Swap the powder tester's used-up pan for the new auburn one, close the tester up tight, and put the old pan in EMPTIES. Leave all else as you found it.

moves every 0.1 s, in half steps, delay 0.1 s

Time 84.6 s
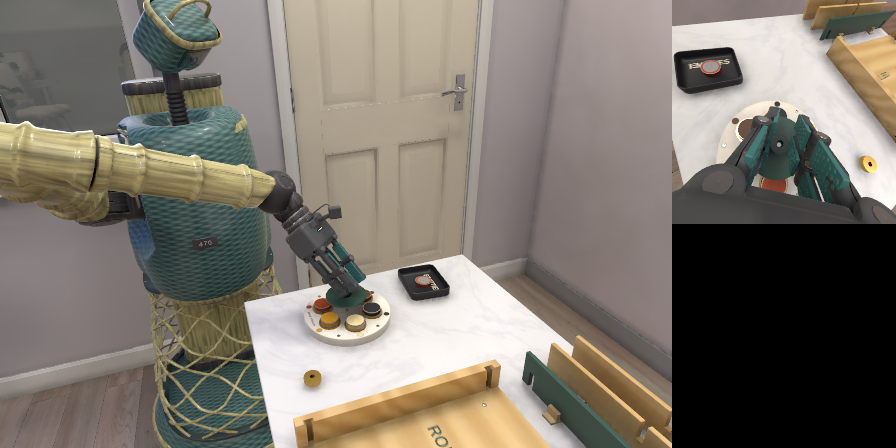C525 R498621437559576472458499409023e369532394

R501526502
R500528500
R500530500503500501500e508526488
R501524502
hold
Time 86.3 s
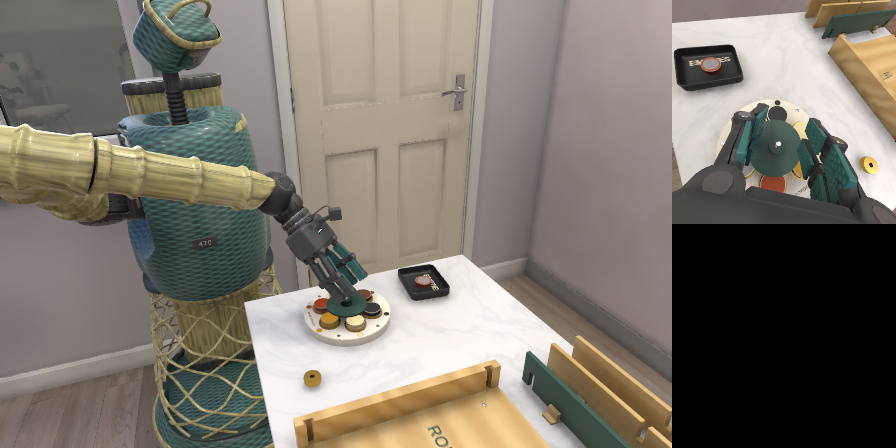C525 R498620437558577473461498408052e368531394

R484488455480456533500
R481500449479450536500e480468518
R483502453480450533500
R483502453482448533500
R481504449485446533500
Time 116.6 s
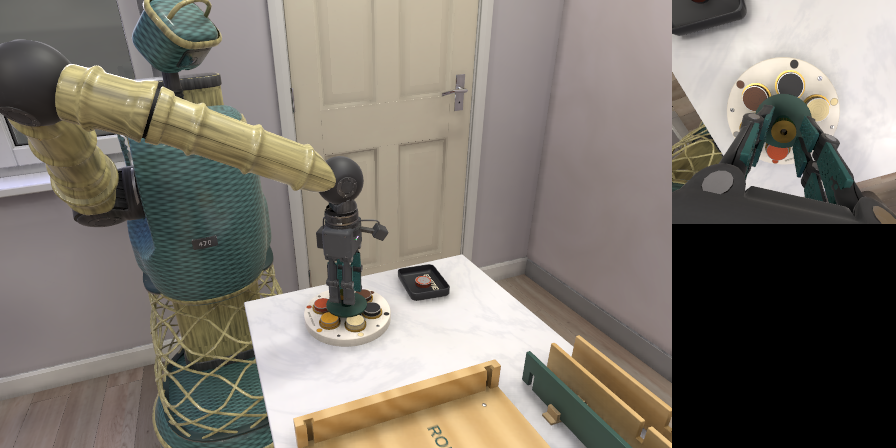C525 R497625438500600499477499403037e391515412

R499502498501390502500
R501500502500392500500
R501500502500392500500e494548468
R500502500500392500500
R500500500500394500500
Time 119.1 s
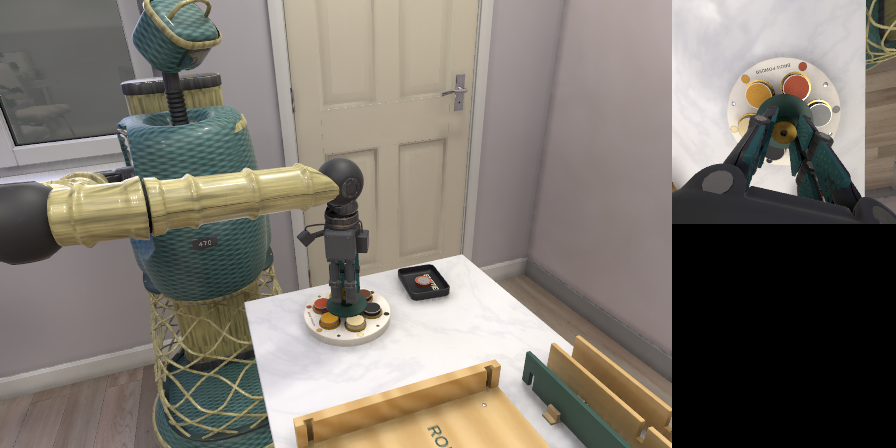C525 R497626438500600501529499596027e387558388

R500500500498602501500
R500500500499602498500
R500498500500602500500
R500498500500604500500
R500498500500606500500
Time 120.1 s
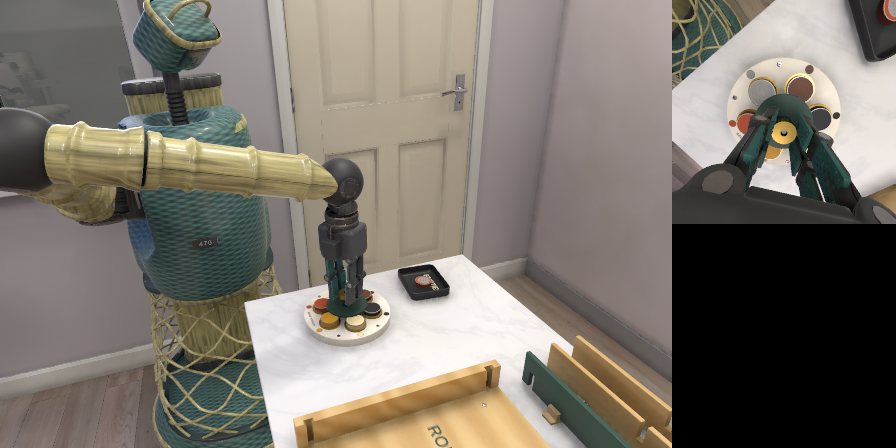C525 R497626438500600500576500435027e388535397

R500498500498608501500
R500498500498610501500
R500498500498612501500
R500498500498612501500
R500498500498614501500e514436560
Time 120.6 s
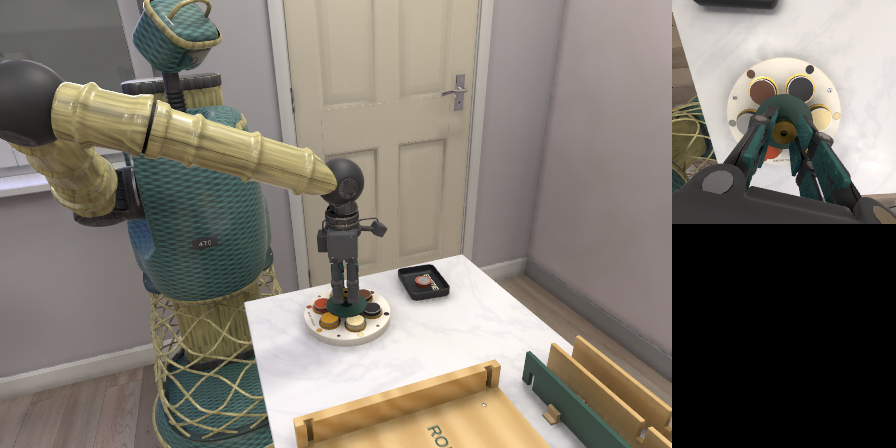C525 R497626438500600500482500402027e390521407

R500498500498616501500
R498498501498618501500
R498498501498622501500e523434580
R500498500499608498500
R500498500498588501500
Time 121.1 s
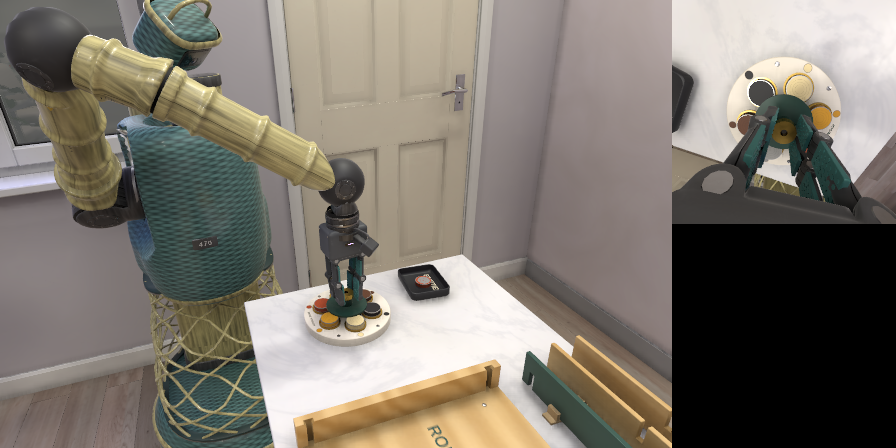C525 R497626438500600501405500469027e395505424

R500498500498572501500e509482529
R500498500498558501500
R500498500500538500500e504490514
R500498500498518501500
hold
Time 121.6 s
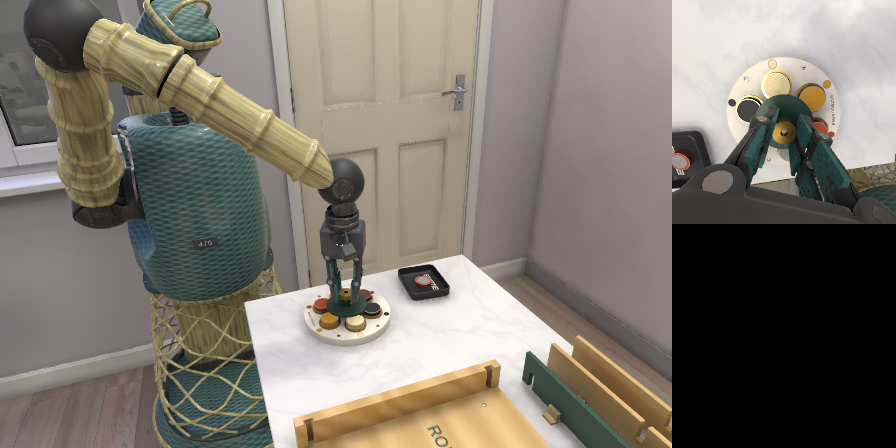C525 R497626438500600500402500520025e398500432

R500498500500502500500
hold
R500498500500500500517
hold
hold
hold
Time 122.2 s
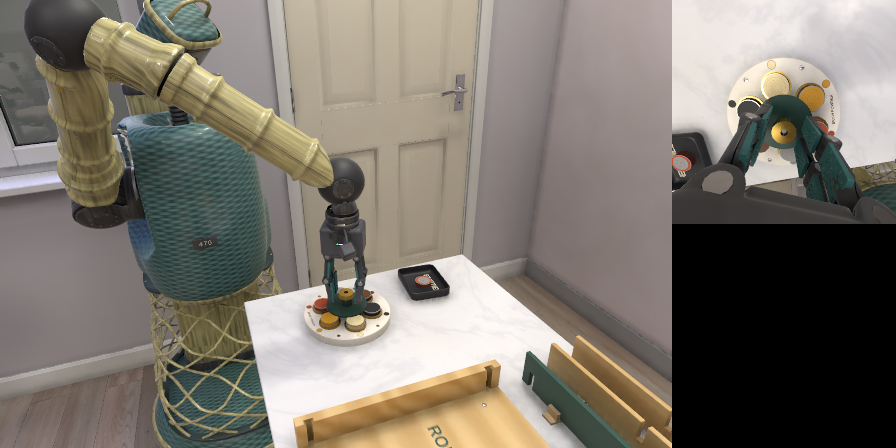C525 R497625437500600500402500521042e398499433

hold
hold
R500484500500500500525
R498464501500500500540
R496444502498500496540
R495436503497500493540
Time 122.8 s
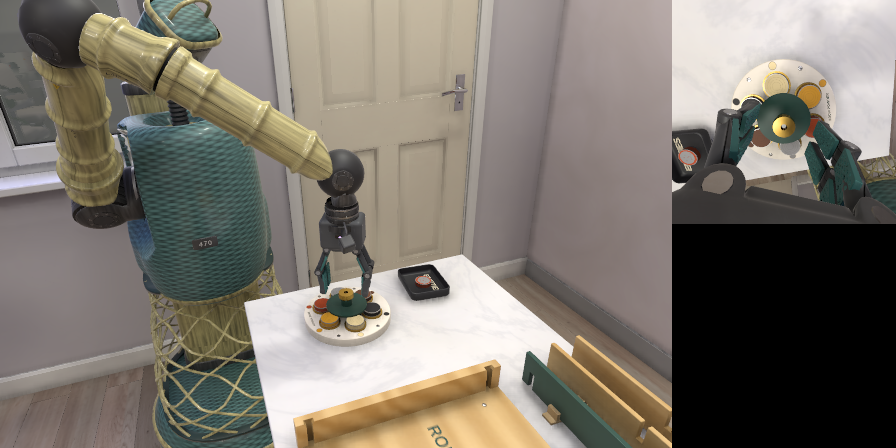C525 R497620438500600500402500521083e396498433

R488440508492500482523
R481450511487500471500
R473456513483500464500
R472460511484500461500
R474462510484500461500e425448563
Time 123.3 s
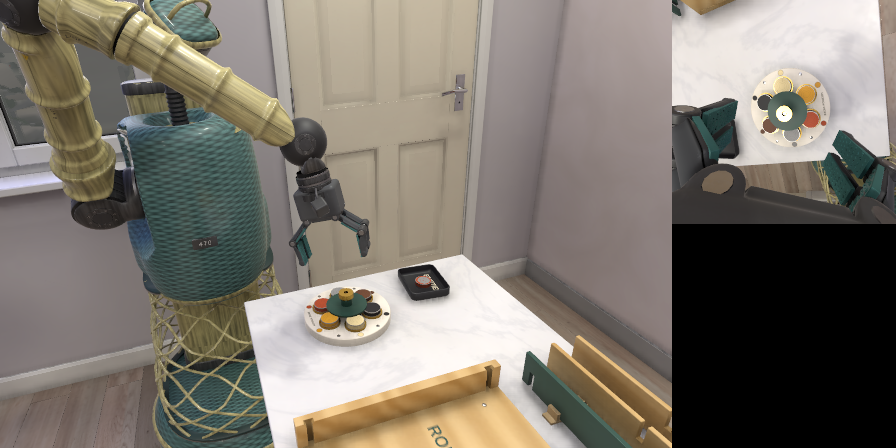C525 R492606440524596488405526519112e380485443

R475462512482500462500e434450577
R476464511483500464500e450450598
R480468514486500469500e472452621
R484476509489500476500e494460622
R487484506493500485500e506472605
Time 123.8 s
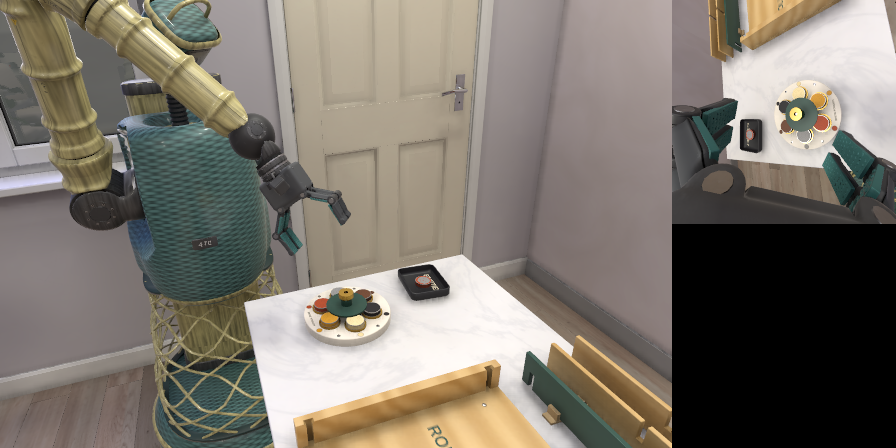C525 R486596443553581475419557513112e365471468

R492492502497500493500e506486561
Re503498521
Re500502500
Re501502497
Re501500497
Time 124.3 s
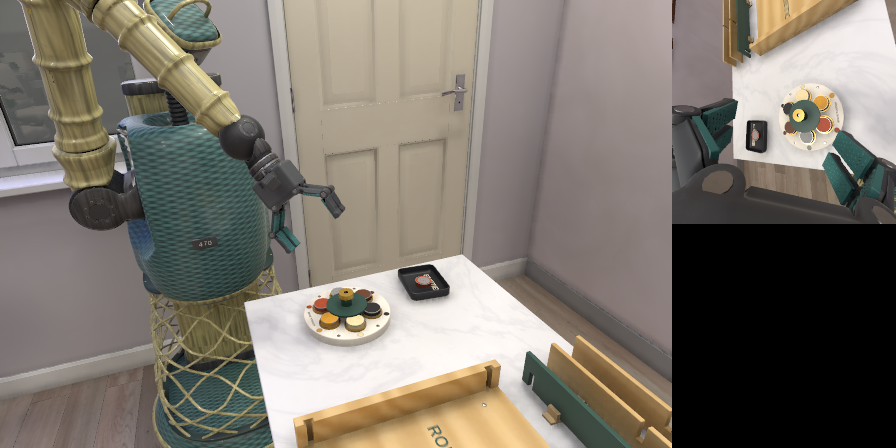C525 R484595443557577473422562512112e366468483

Re502500499
hold
hold
hold
hold
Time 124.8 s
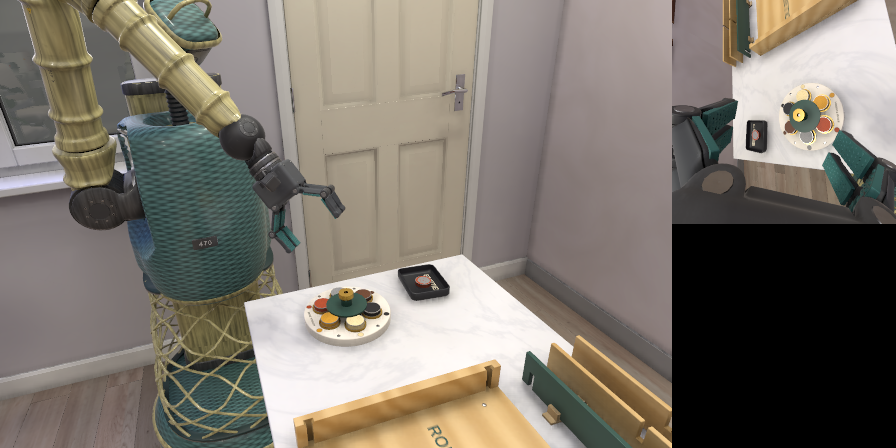C525 R484595443557577473422562512112e367468482

hold
hold
hold
hold
hold
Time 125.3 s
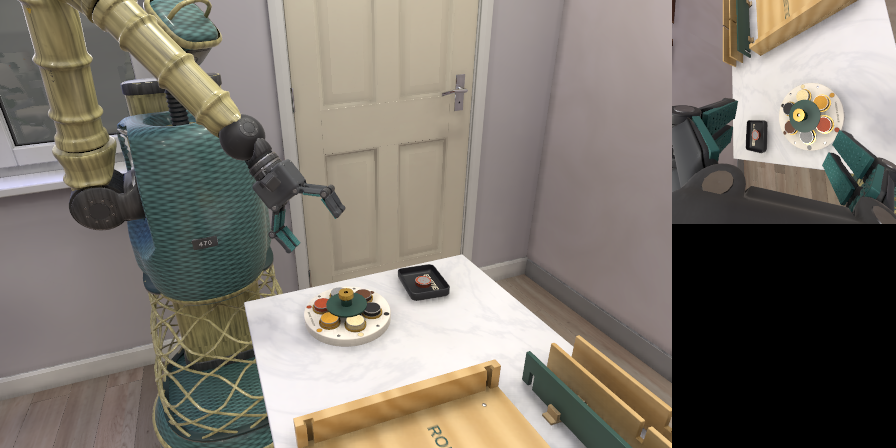C525 R484595443557577473422562512112e367468482

done
